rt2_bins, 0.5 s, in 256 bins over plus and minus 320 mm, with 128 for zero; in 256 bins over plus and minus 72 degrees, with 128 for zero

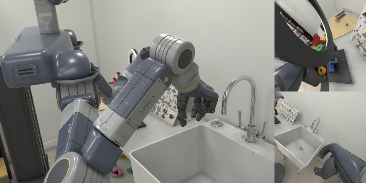R 348 -330 494, -7 16 -98, 91 42 0, 35, tips 15 22 124, 23 71 126, 7 72 126, -10 41 66, -21 39 60. L 414 587 242, -4 -3 -100, 54 -84 0, 26, tips 15 -27 124, 24 -68 125, 6 -68 125, -10 -40 66, -21 -39 60. Base. Camera 61 -929 828, 23 91 -36, 96 -27 -8

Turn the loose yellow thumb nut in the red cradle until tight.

0 128 128 128 128 128 128 162 128 128 128 128 128 128 128 128 128 128 128 128 128 128 128 128 128 128 128 128 46 234 128 125 127 128 129 127 128 129 128 128 128 126 128 128 126 128 128 128
